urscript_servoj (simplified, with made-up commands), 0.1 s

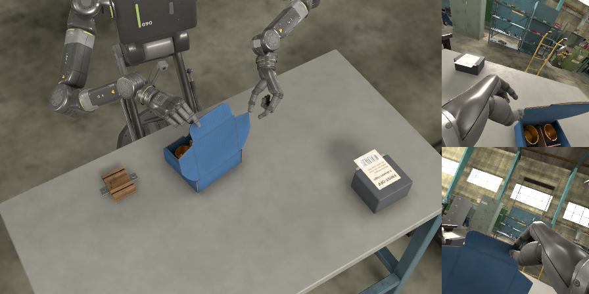R joints 62 28 -41 103 32 -43 40, 612 -31 278, 58 54 -61, 62 20 76, 0, tips 16 41 124, 17 54 126, 7 45 63, -10 41 57, -21 40 52. L joints 94 60 -88 113 44 -45 123, 577 173 206, 42 -71 -56, -87 -50 -1, 12, tips 15 -28 124, 15 -66 125, 6 -44 75, -10 -40 66, -21 -39 59. Torso joints 288. Base. Camera 1638 -290 1634, -55 18 -81, 33 95 -1
right: servoj([1.0785, 0.4853, -0.7097, 1.8031, 0.5634, -0.7570, 0.6926])
right: rq_move(255)
right: set_thumb([0.016, 0.041, 0.124])
right: set_index([0.017, 0.054, 0.126])
right: set_middle([0.007, 0.045, 0.063])
right: set_ring([-0.010, 0.041, 0.057])
right: set_little([-0.021, 0.040, 0.052])
left: servoj([1.6393, 1.0471, -1.5356, 1.9797, 0.7694, -0.7914, 2.1494])
left: rq_move(223)
left: set_thumb([0.015, -0.028, 0.124])
left: set_index([0.015, -0.066, 0.125])
left: set_middle([0.006, -0.044, 0.075])
left: set_ring([-0.010, -0.040, 0.066])
left: set_little([-0.021, -0.039, 0.059])
set_torso([0.288])
set_base([0.000, 0.000, 0.0000])

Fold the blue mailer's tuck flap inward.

right: servoj([0.9282, 0.4781, -0.6523, 1.8620, 0.3824, -0.5753, 0.6936])
right: set_thumb([0.019, 0.071, 0.109])
right: set_index([0.022, 0.022, 0.108])
right: set_ring([-0.010, 0.042, 0.057])
right: set_little([-0.021, 0.041, 0.051])
left: servoj([1.6385, 1.0467, -1.5355, 1.9792, 0.7683, -0.7908, 2.1499])
left: set_ring([-0.011, -0.040, 0.066])
left: set_little([-0.021, -0.038, 0.059])
set_base([0.000, 0.000, 0.0002])
